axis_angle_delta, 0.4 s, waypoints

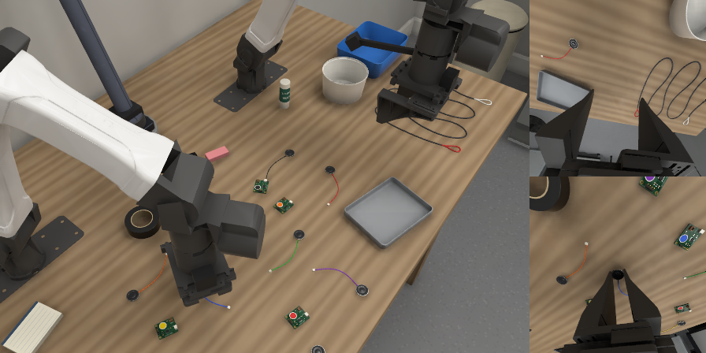R 301 -139 25, -1 -1 -100, 50 86 -1, 19. L 397 296 113, 0 -1 -100, -3 100 -1, 75. Camera 634 -379 692, -41 52 -75, 79 62 0

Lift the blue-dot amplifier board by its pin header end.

right position: 0.7 1.0 1.2; rotation: 0.01 -0.08 -1.00 15.0; gripper: 1.8
